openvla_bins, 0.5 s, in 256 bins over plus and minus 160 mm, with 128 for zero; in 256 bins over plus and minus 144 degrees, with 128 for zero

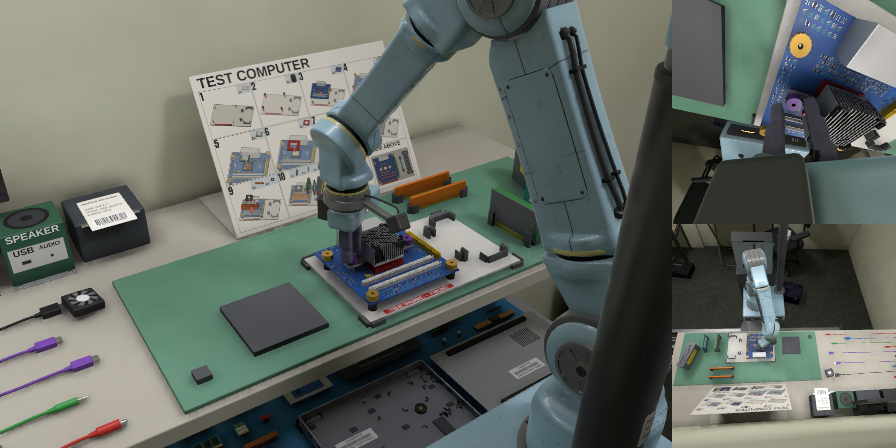R 19 45 1021, 3 86 50, 44 -46 77, 21. Base. Camera 625, -2 -86 -50

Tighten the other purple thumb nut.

136 132 131 127 82 101 73 128 128 128
